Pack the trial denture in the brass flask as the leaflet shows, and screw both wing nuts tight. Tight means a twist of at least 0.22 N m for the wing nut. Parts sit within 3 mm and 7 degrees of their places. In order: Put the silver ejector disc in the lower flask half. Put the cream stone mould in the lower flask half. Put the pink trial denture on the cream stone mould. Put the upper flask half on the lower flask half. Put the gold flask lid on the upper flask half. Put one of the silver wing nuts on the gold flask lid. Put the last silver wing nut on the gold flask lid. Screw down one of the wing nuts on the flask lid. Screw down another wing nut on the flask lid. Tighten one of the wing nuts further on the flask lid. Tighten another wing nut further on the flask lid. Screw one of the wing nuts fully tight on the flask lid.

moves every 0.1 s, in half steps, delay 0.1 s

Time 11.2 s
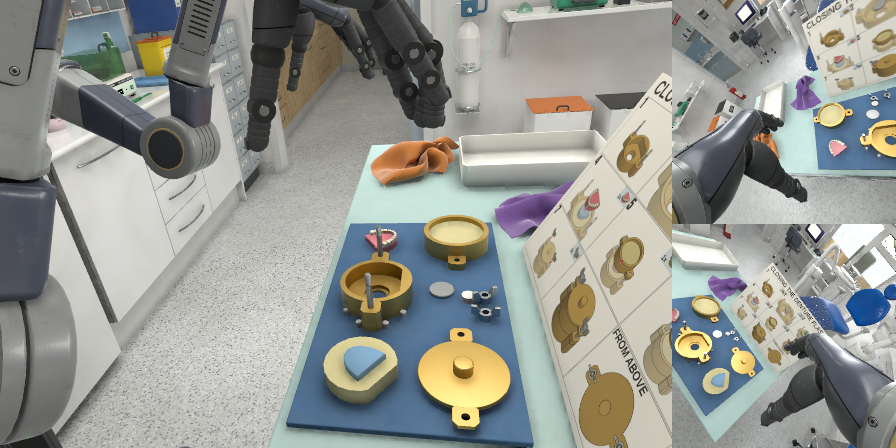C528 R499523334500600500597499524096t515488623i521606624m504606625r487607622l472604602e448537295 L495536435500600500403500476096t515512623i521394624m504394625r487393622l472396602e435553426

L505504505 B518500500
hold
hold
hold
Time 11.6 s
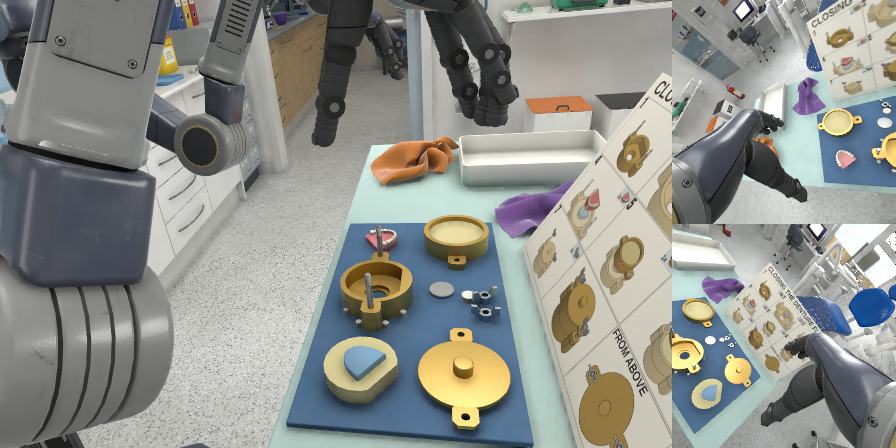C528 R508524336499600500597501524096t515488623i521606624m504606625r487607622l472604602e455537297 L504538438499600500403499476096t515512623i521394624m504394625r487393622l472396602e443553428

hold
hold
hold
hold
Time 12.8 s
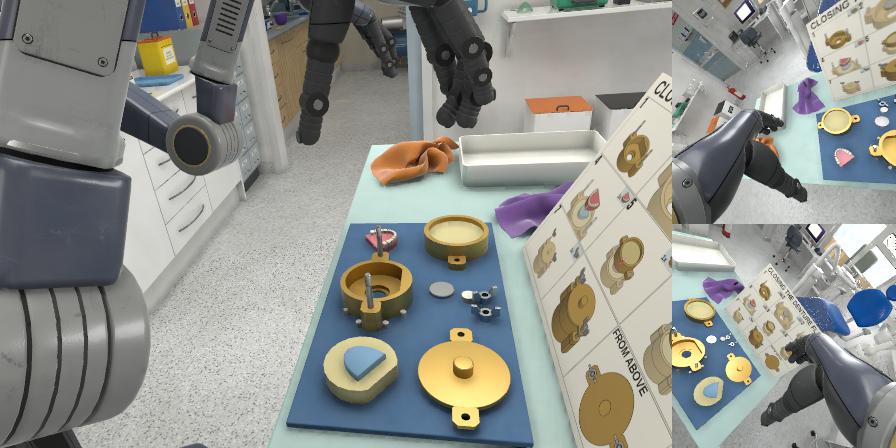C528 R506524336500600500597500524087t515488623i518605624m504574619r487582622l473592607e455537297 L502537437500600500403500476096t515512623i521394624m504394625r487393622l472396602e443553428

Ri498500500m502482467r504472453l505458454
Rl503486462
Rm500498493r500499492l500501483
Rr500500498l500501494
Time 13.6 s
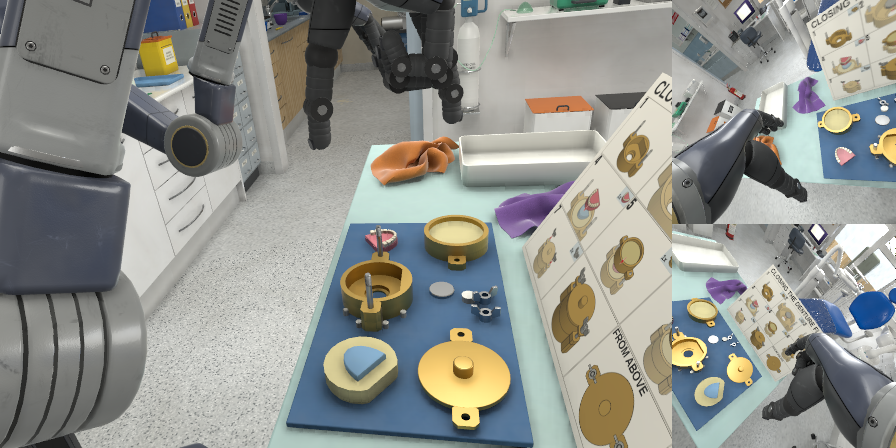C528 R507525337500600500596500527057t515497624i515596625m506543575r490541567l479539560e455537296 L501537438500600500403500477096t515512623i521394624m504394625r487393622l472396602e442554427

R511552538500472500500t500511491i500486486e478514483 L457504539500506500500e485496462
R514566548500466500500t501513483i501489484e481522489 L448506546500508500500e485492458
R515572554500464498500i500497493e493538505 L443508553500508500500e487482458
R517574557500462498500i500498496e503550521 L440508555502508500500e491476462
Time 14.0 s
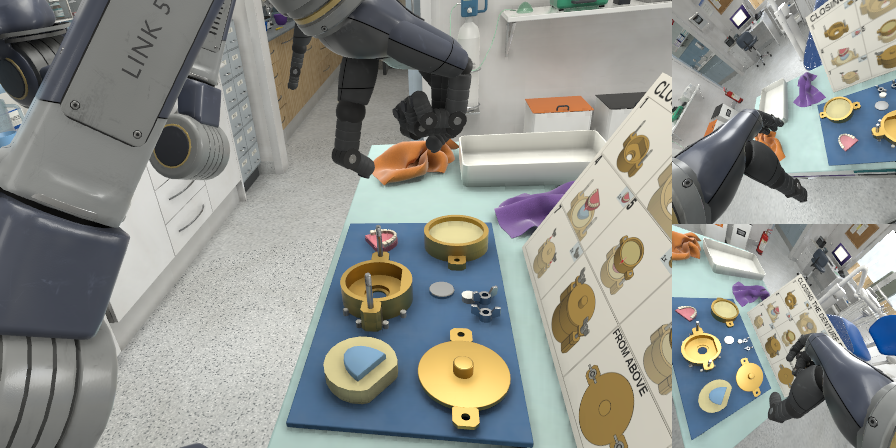C528 R510539346499600500588501548032t517514612i516578610m506543574r490540566l479539560e451540293 L491538447500600500402500482096t515512623i521394624m504394625r487393622l472396602e439553419

R517574555500462500500t499501500i500499499e507548527 L438506554502510500500e496468469
R517574555502462500500t499506500i501493497m500500498r500500498l500500498e506544529 L438506554500510500500e501460474
R517574555502462498500t500501499i500500499m501500500r500501500l500500499 L443508551500508500500e503458480
R517572555500462498500i500501500r500500501l500500501 L452506542502508502500e506462489
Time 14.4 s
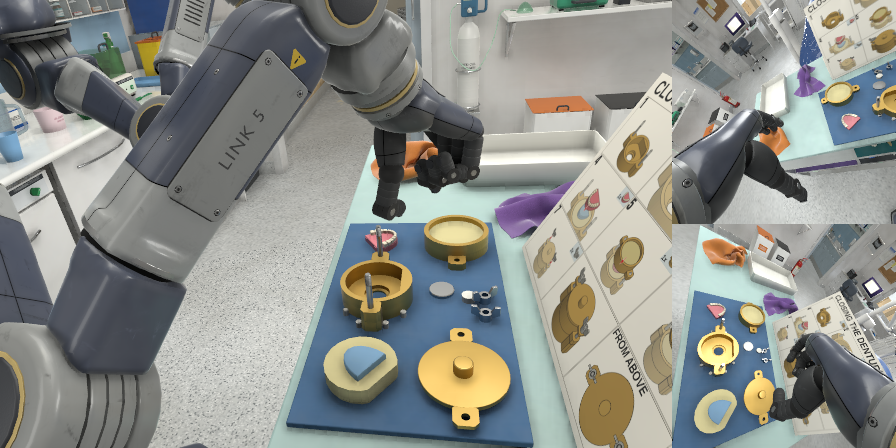C528 R515556358499600500570500572025t516518608i516574607m506543573r490540565l479539559e452550298 L478540459501600499401501489096t515512623i521394624m504394625r487393622l472396602e438546411

R517572553500462498500m500500501r500500501l500500501e515538542 L463504534502506502500e506468497
R517574555500462500500 L475502523e504480499
R517574555500464500500 L484500514500502500500e504492501
R515572552500464498500 Le502496500
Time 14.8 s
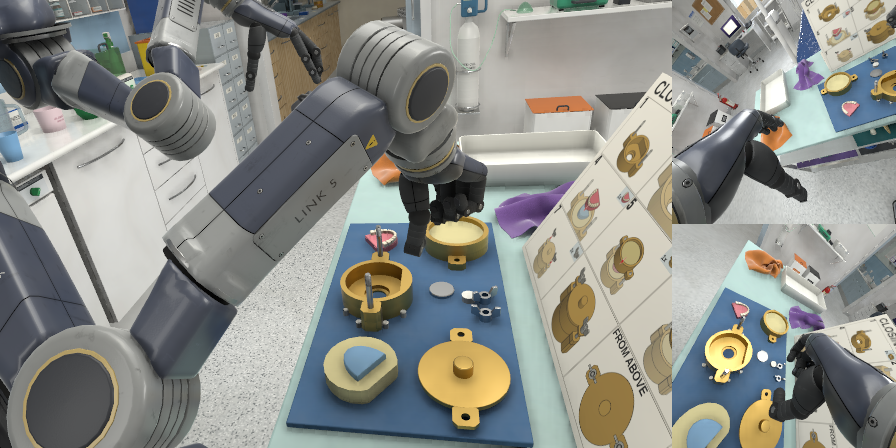C528 R519573370499600500545501589028t516517607i516576607m506543574r490540566l478539560e455558307 L471542465500600500400500493096t515512623i521394624m504394625r487393622l472396602e439539410

R515572552500462498500
R517572555500462498500
R516570550500464498500 L498500502
R514560544500468500500
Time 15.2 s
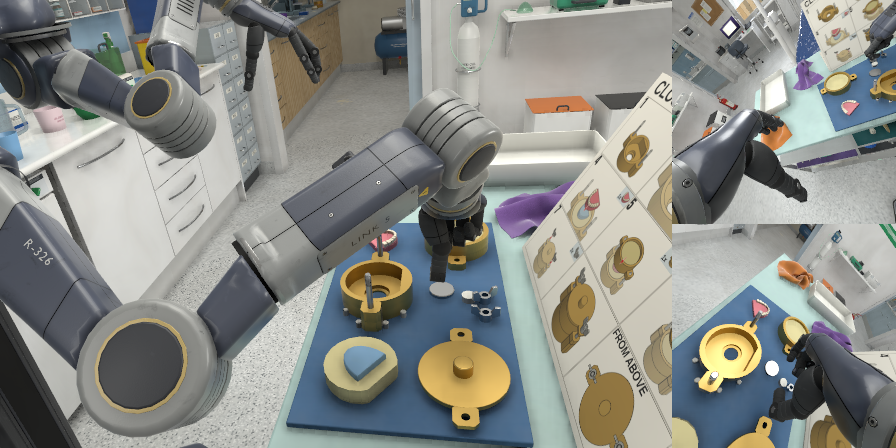C528 R524589382500600500518500598028t516517607i516576607m506543574r490540566l478539560e459561317 L471541465500600500400500493096t515512623i521394624m504394625r487393622l472396602e439538410

R509544536500476500500
R505528523500484498500
R502516512500492498500
hold
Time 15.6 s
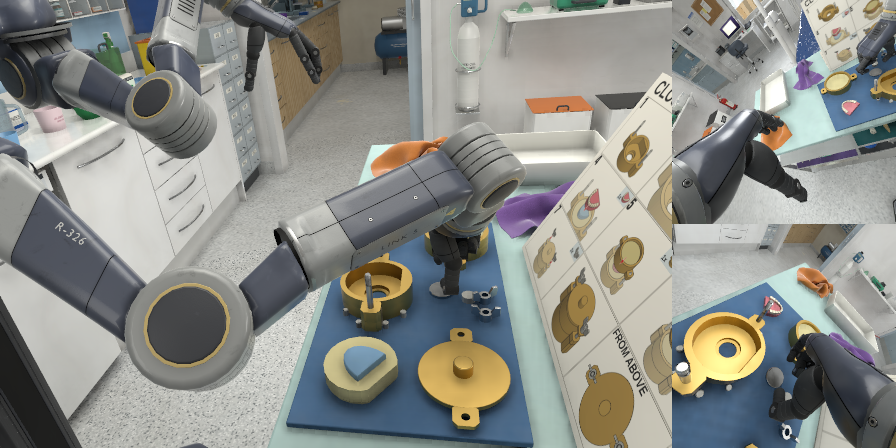C528 R526599388500600500501500600028t516517607i516576607m506543574r490540566l478539560e463561325 L471542466500600500400500493096t515512623i521394624m504394625r487393622l472396602e439538410

hold
hold
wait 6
R496498501 L496498503
R496496503
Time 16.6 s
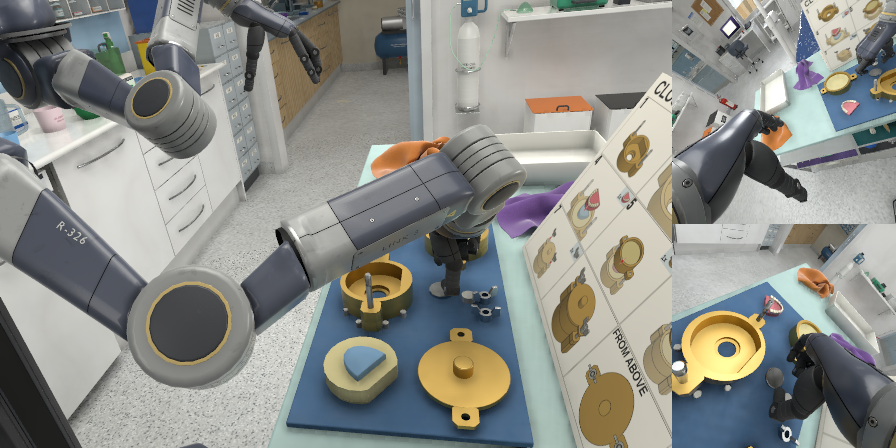C528 R526599389500600500501500600028t516517607i516576607m506543574r490540566l478539560e464561326 L471542466500600500400500493096t515512623i521394624m504394625r487393622l472396602e439538410

hold
hold
hold
R498506500
R500514500
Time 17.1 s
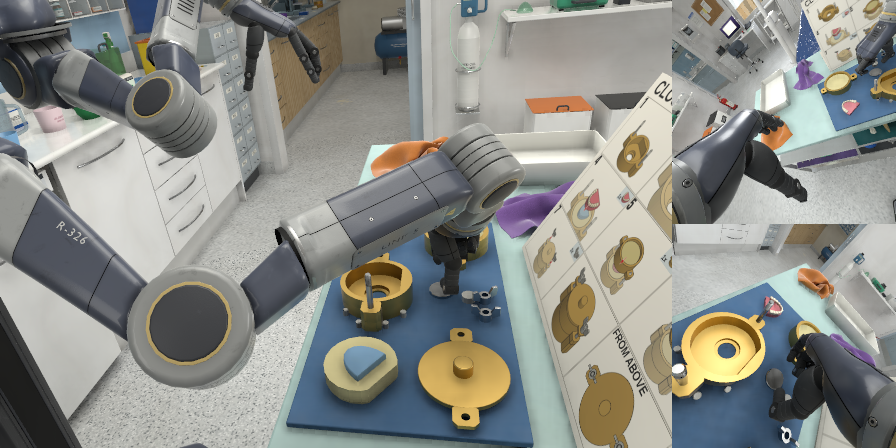C528 R526599389500600500501500600028t516517607i516576607m506543574r490540566l478539560e464561326 L471541466500600500400500493096t515512623i521394624m504394625r487393622l472396602e439538410

R500522502
R498526502
R498522502
R498514502
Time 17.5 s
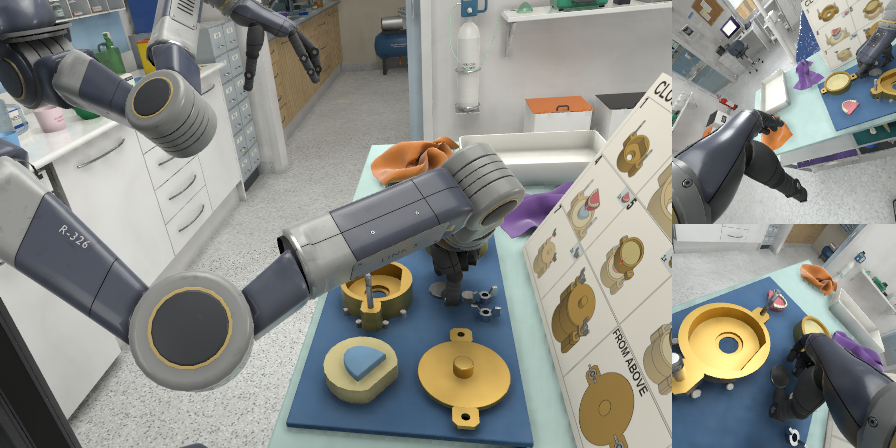C528 R526604389500600500501500600028t516517607i516576607m506543574r490540566l478539560e463563327 L471541466500600500400500493096t515512623i521394624m504394625r487393622l472396602e439538410

hold
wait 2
Rt500505499i500495500
hold
Rt501505500i501495500
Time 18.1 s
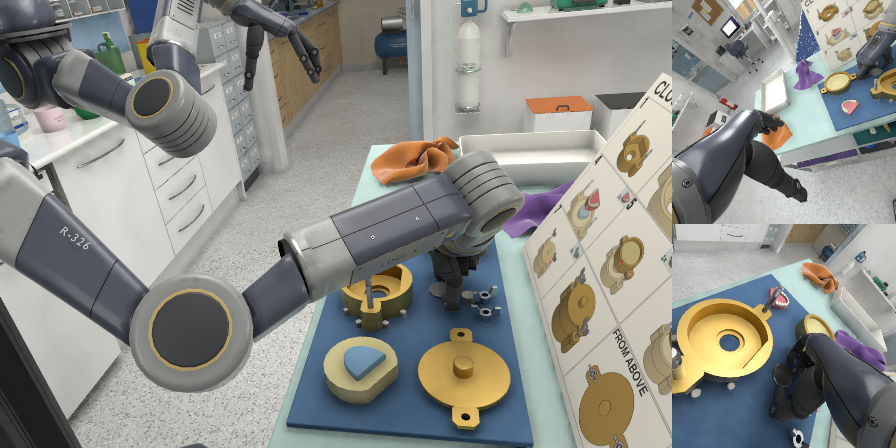C528 R526606389500600500501500600027t516518607i516575607m506543574r490540566l478539560e463563327 L471541466500600500400500493096t515512623i521394624m504394625r487393622l472396602e439538410

Ri501495500
Rt500497500i501495500
Ri500495500
Ri499500500
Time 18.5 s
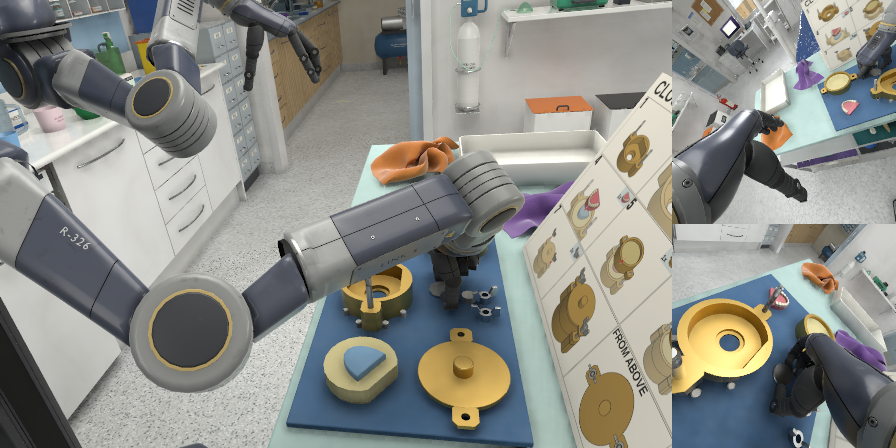C528 R526606389500600500501500600019t517521606i517568607m506543574r490540566l478539560e463563327 L471541466500600500400500493096t515512623i521394624m504394625r487393622l472396602e439538410

Rt500502500i500499499m500500499r500500499l500500499
Rt500505500i500497499m500500497r500500497l501500497
hold
Rt500504499i500496499m500500497r500500497l501501497
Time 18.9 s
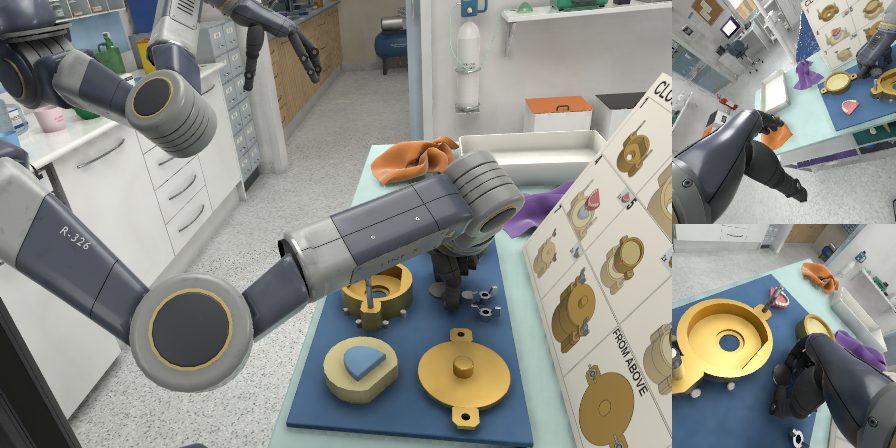C528 R526606389500600500501500600019t516521606i517566607m506543573r490540565l478539558e463563327 L471541466500600500400500493096t515512623i521394624m504394625r487393622l472396602e439538410

Rm500500497r500500497
Rm500500497r500500497l500500498
Ri501496499m500500497r500500497l500500498
Rm500500497l500500498
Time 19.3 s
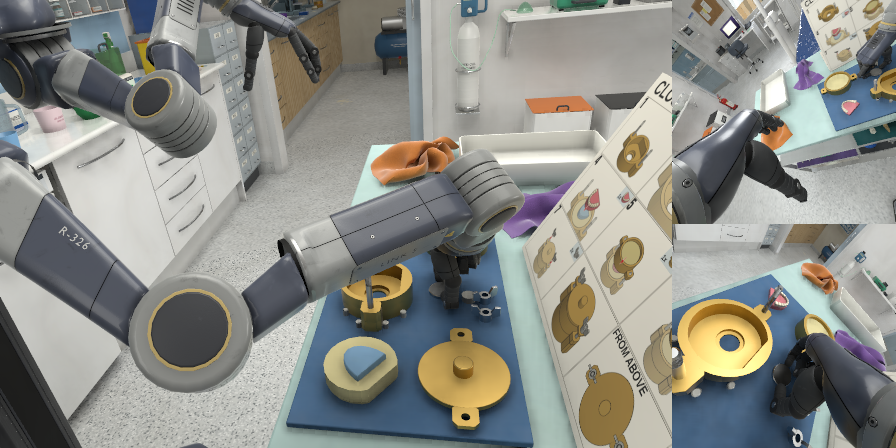C528 R526605389500600500501500600018t517522607i517567607m506544569r490540561l479540555e463563327 L471541466500600500400500493096t515512623i521394624m504394625r487393622l472396602e439538410

hold
Rm500501498r500501498l500501499
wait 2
Rm500500499r500502499l500501499
hold
R496498501
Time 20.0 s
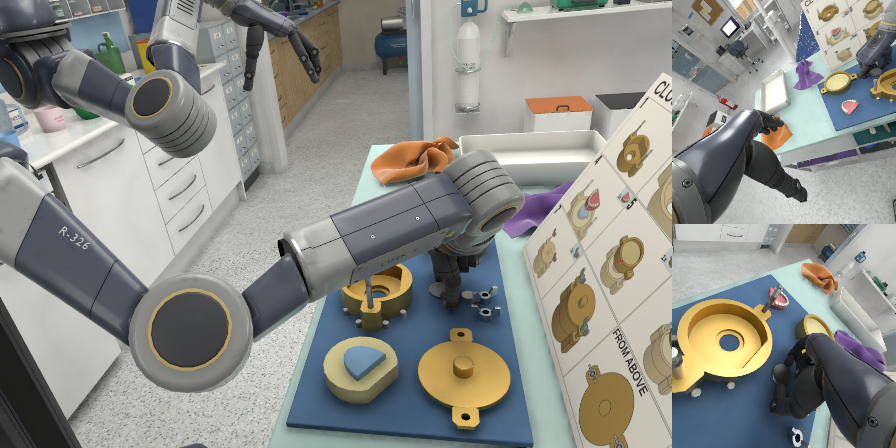C528 R527605389500600500501500600018t517522607i518567608m506544565r490542557l478541552e463563327 L471541466500600500400500493096t515512623i521394624m504394625r487393622l472396602e439538410

R496492501
R496482501500502500500
R494472501500510500500 L496498501
R488464498500522500500e491500477
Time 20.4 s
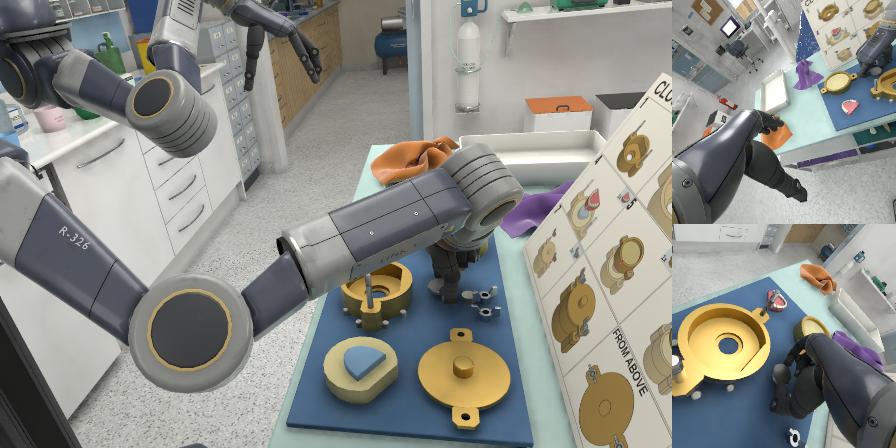C528 R526603389500600500503500600018t517523607i518567608m506544564r490543557l478542552e463563327 L471541466500600500400500493096t515512623i521394624m504394625r487393622l472396602e439538410

R482462496500536500500e480508465
R478464495500548500500
R474472495500558500500
R472480496500564500500
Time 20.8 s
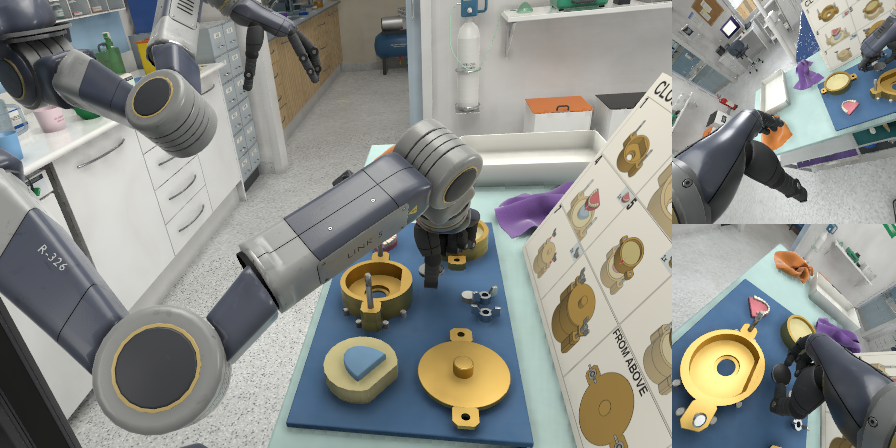C528 R523595388500600500533500594018t517523607i518567608m506544564r490543557l478542552e458565320 L471541466500600500400500493096t515512623i521394624m504394625r487393622l472396602e439538410

R472488496500566500500
R472496496500566500500
R474500497500562500500
R476504497500554500500
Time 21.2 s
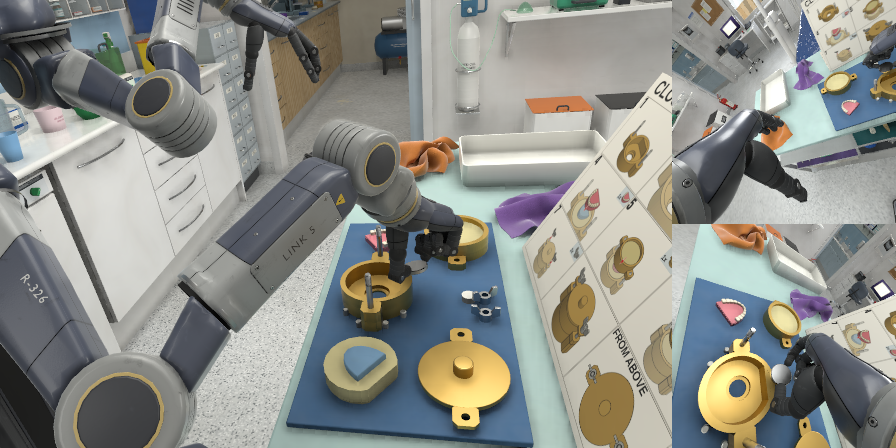C528 R517594387500600500575500567018t517523607i518567608m506544564r490543557l478542552e450573317 L471541466500600500400500493096t515512623i521394624m504394625r487393622l472396602e439538410

R480504497500542500500e491514509
R486504500500528500500e497506506
R494502499498516500500
R496500501
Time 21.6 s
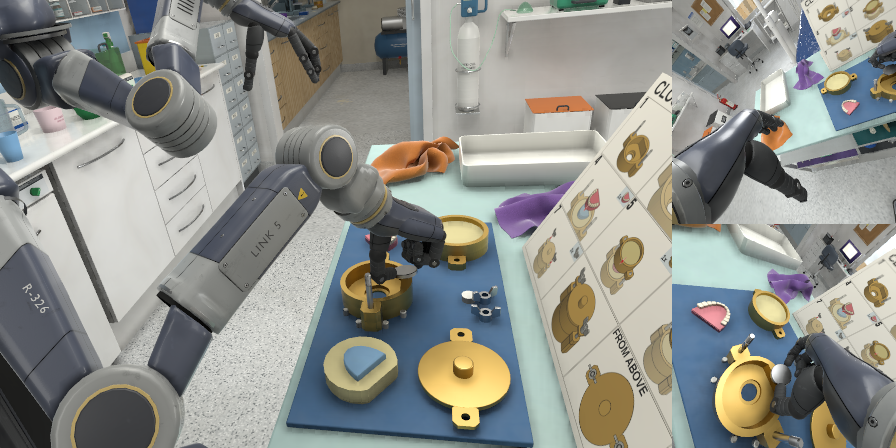C528 R514595386501600501590499543018t517523607i518567608m506544564r490543557l478542552e446577318 L471541466500600500400500493096t515512623i521394624m504394625r487393622l472396602e439538410

hold
hold
hold
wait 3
R498498500502500502500
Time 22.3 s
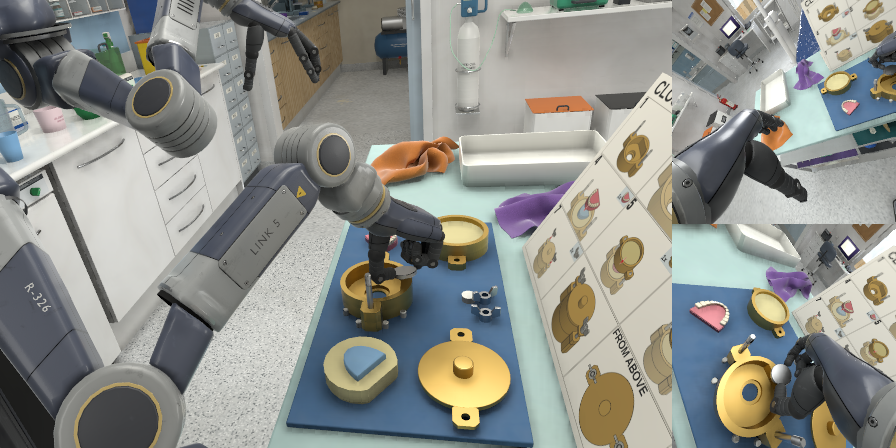C528 R513595386500600500591500542018t517523607i518567608m506544564r490543557l478542552e447577318 L471541466500600500400500493096t515512623i521394624m504394625r487393622l472396602e439538410

R498500500506500503500
R500500500508500503500i501495497
R500500498510500503500
R500498498511500506500
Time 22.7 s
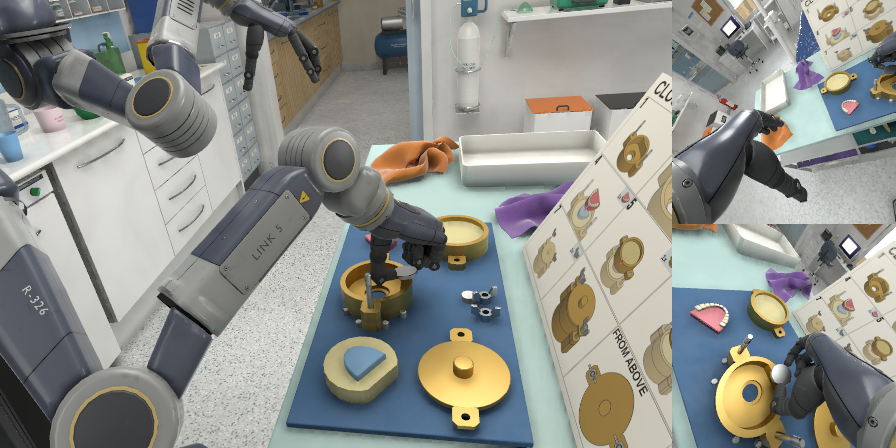C528 R514595386498600504591500542018t517523607i518567608m506544564r490543557l478542552e446577318 L471541466500600500400500493096t515512623i521394624m504394625r487393622l472396602e439538410

R500500500511500506500
R500500500509500505500
R500502500508500503500
R500504500506500501500
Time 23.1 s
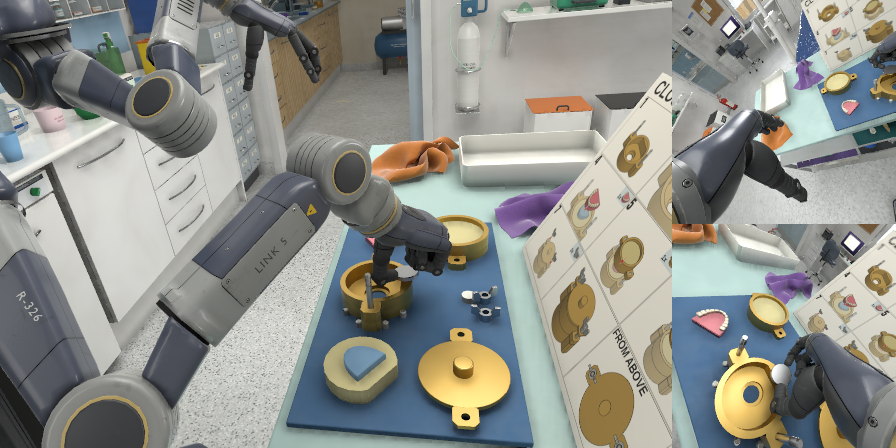C528 R514595386494599512591500542018t517523607i518567607m506544564r490543557l478542552e444579318 L471541466500600500400500493096t515512623i521394624m504394625r487393622l472396602e439538410

R498506500
R498506500
R498504502
hold
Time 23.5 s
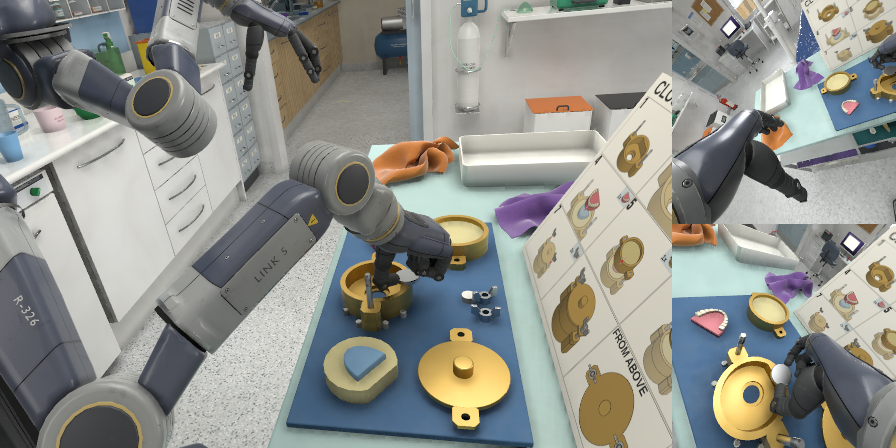C528 R514597386494599514591500542018t517523607i518567607m506544564r490543557l478542552e443580318 L471541466500600500400500493096t515512623i521394624m504394625r487393622l472396602e439538410

hold
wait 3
Rt500501499i500497499
Rt500501500i500499500
Rt500498500i500502500
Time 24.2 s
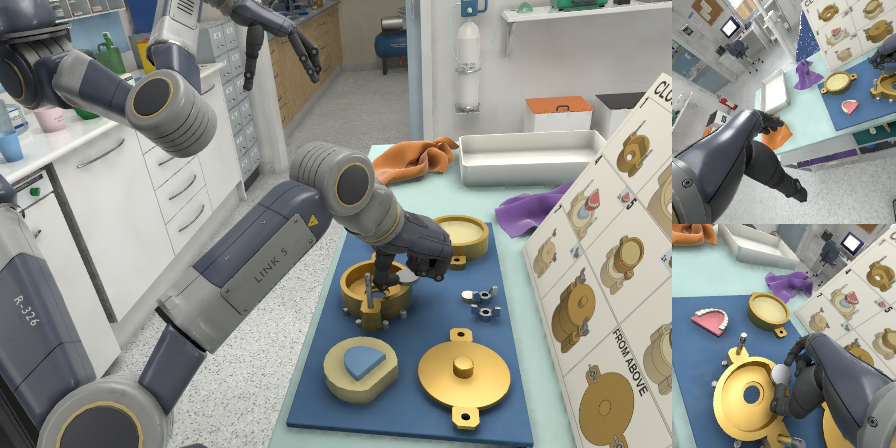C528 R514597386494599514591500542018t517523607i518567608m506544564r490543557l478542552e443580318 L471541466500600500400500493096t515512623i521394624m504394625r487393622l472396602e439538410

Rt500497500i500503500
Rt499495500i499505500m500500501
Rt499494500i499509500m500499505r500498503l500498504
Rt499496500m500500506r500497504l500499503
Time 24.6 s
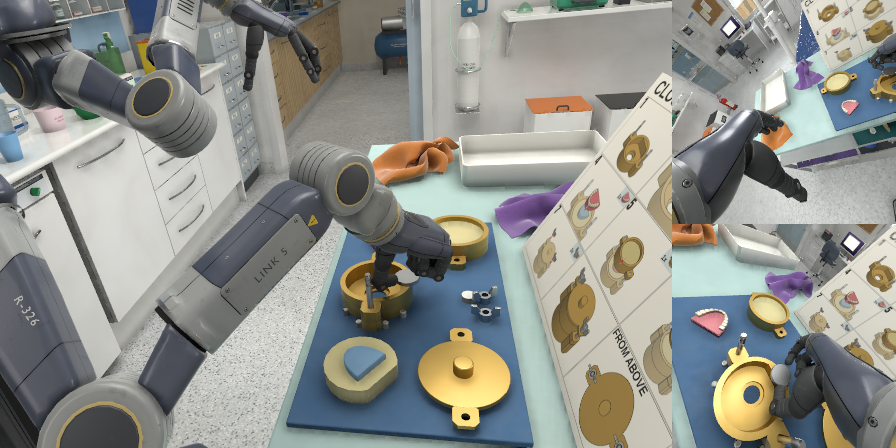C528 R514597386494599514591500542023t517520607i517570608m506544565r490543557l478542552e443580318 L471541466500600500400500493096t515512623i521394624m504394625r487393622l472396602e439538410

Ri499505500m500500506r500497504l501498505
Rm500500505r500500505l501499504
Rl501499503
Rr500501503l500500502
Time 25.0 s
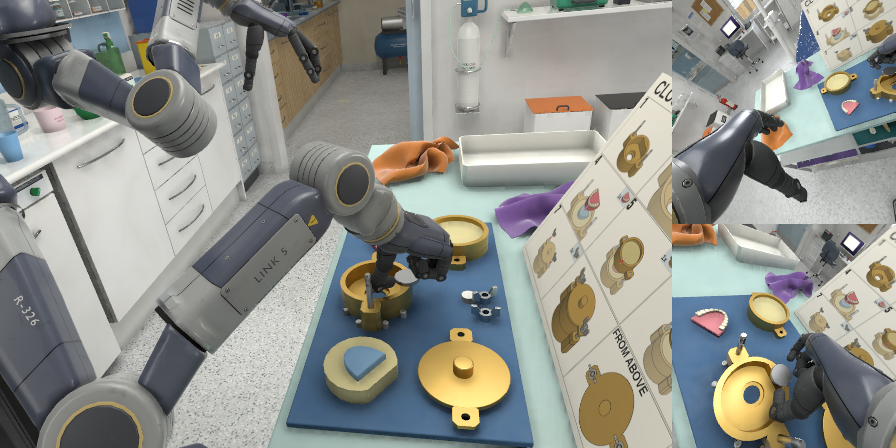C528 R514597386494599514591500542030t516516607i516578608m506544572r490539563l479539557e443580318 L471541466500600500400500493096t515512623i521394624m504394625r487393622l472396602e439538410

hold
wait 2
R498496500
R498494500
R496488501498500500500r500500501
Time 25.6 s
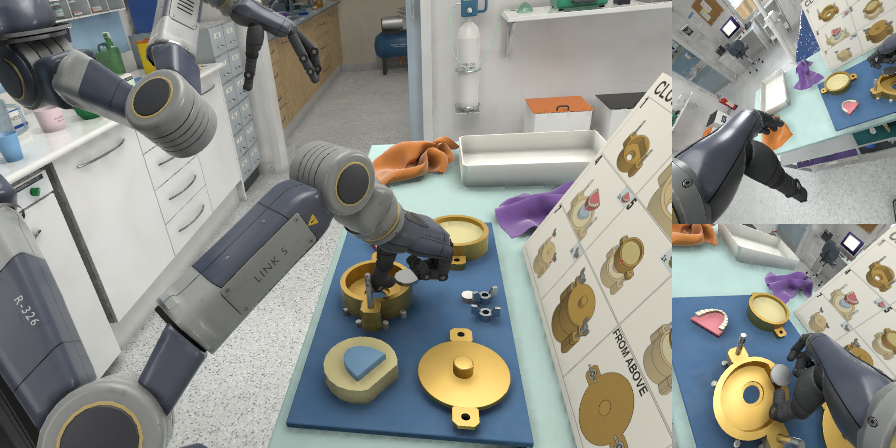C528 R514597386494599514591500542030t516516607i516578608m506544574r490540565l479539559e443580318 L471541466500600500400500493096t515512623i521394624m504394625r487393622l472396602e439538410

R496480503492500497500
R497472504487500494500
R497470504485500492500
R496474503485500494500
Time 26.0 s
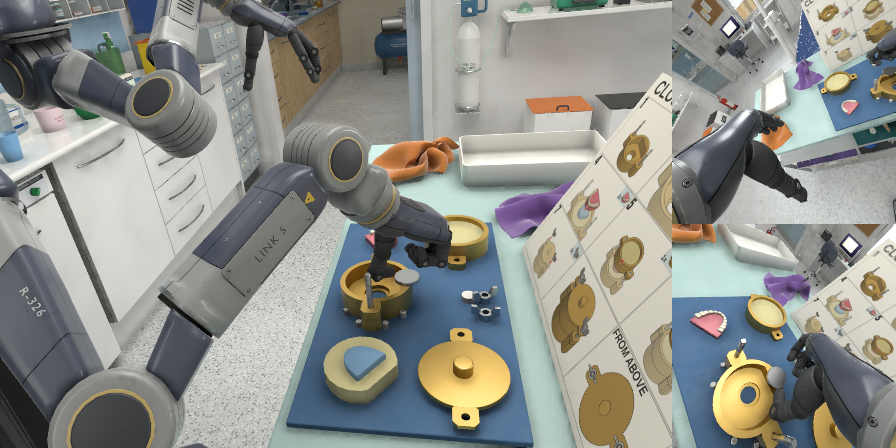C528 R514592386497600507591500542030t516516607i516578608m506544574r490540566l479539559e446577318 L471541466500600500400500493096t515512623i521394624m504394625r487393622l472396602e439538410

R496482501489500494500
R498490502494500497500
R498496502
R498498502
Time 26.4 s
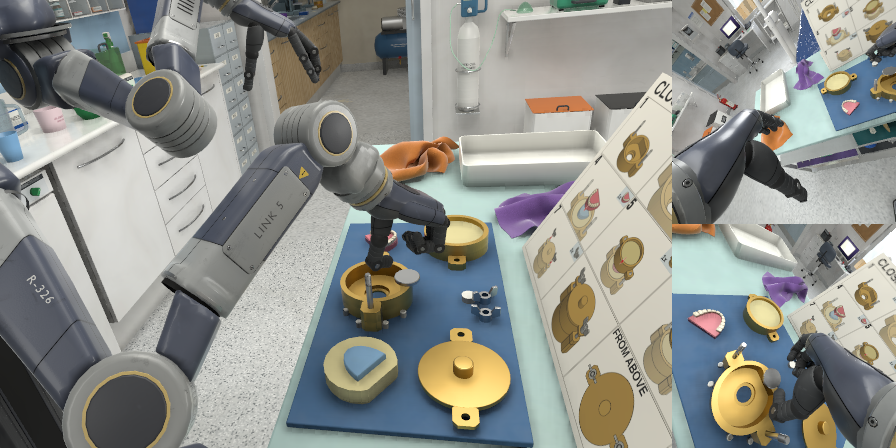C528 R514589386500600500591500542030t516516607i516578608m506544574r490540566l479539559e450574318 L471541466500600500400500493096t515512623i521394624m504394625r487393622l472396602e439538410

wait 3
Rt501500501i500501502
Rt502496508i499506510
Rt502487515i498517516
Rt498478515i499521513
Rt498478507i501515505
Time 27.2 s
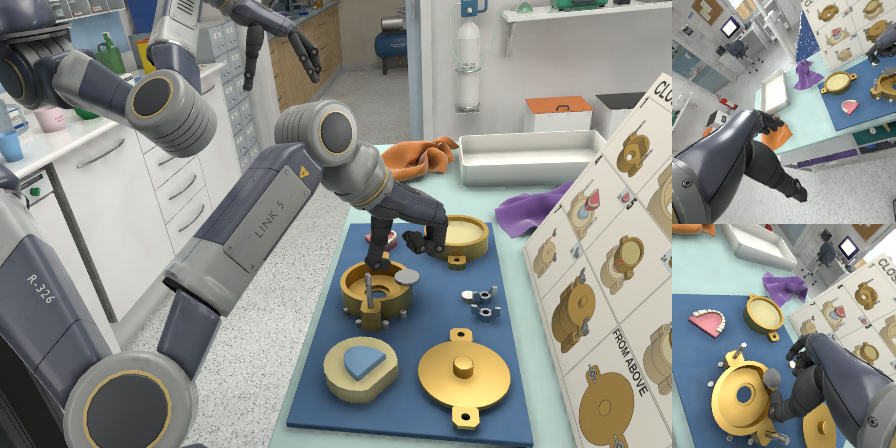C528 R514589386500600500591500542040t518511616i514587619m506544574r490540566l479539559e450574319 L471541466500600500400500493096t515512623i521394624m504394625r487393622l472396602e439538410

Ri502509500
Rt499494499i501504499
hold
hold
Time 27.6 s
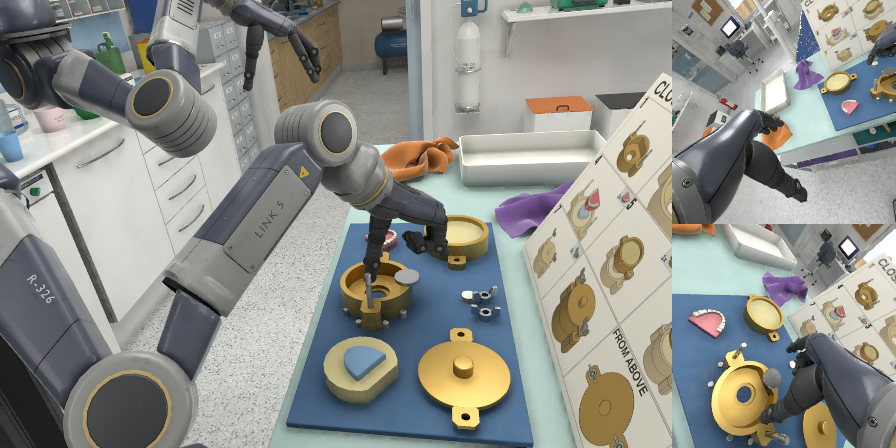C528 R514589386500600500591500542071t515489623i515605624m506544574r490540566l479539559e450574319 L471541466500600500400500493096t515512623i521394624m504394625r487393622l472396602e439538410

Rt500502501i500497501
Rt500514502i499485502
R496496501t500515501i499483501
R496496503i500487500
R496496503i500490500
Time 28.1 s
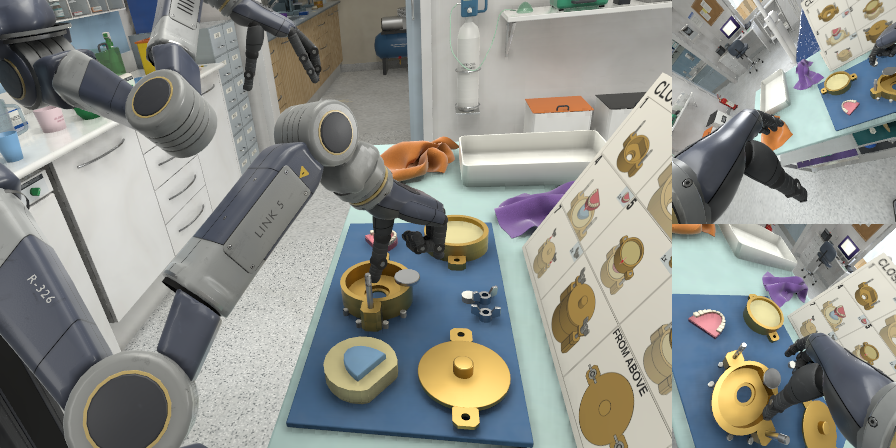C528 R514589386500600500591500542055t515498625i515592626m506544574r490540566l479539559e450574319 L471541466500600500400500493096t515512623i521394624m504394625r487393622l472396602e439538410

R496498503i500488500
R494500503t500502498i500495500
Rt500509500i500495500
R496500501t500512500
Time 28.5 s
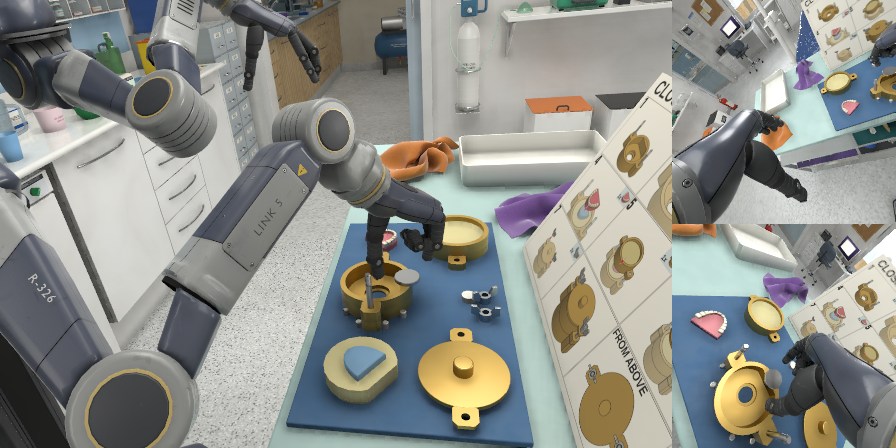C528 R513589387500600500591500542042t515505624i515579625m506544574r490540566l479539559e450574319 L471541466500600500400500493096t515512623i521394624m504394625r487393622l472396602e439538410

R496500501t500503500i500496500
Rt501513498i502483497m500500498r500500498l500500499
Rt500503500i500499500m500500501r499500500l501500500
Ri500502500m500500501
